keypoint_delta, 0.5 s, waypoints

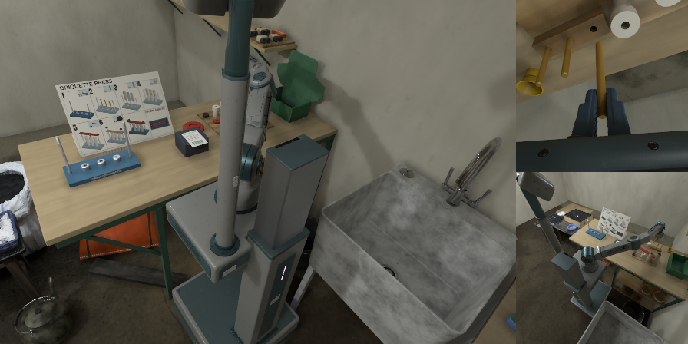R -71 690 1537, -15 88 45, -95 0 -32, 9. Base. Camera 866, 7 65 76, 99 -11 0

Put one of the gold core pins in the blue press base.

R383480369457501485480501479 B500500500
